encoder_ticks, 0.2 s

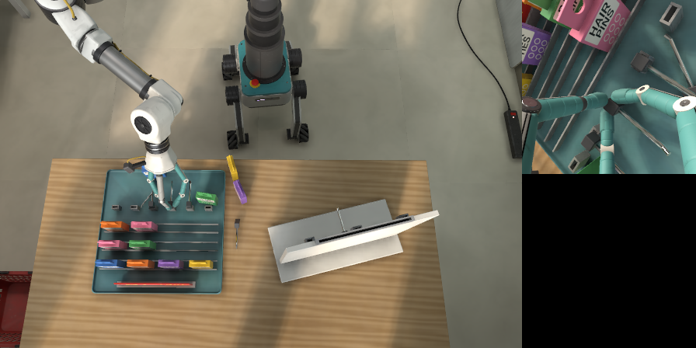R joints 103 62 -112 110 56 -57 -113, 721 -349 50, 53 -6 -85, -84 9 -53, 8, tips 0 -8 198, 10 4 199, -12 4 199. Torso joints 269. Base. Camera 991 -115 1139, -30 3 -95, 10 100 0
3220,2749,769,3294,2688,1397,761,8,0,-8,198,10,4,199,-12,4,199,269,0,0,2048

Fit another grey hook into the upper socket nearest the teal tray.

3228,2752,773,3300,2696,1389,756,15,0,9,191,-16,-8,187,14,-7,188,269,0,0,2048
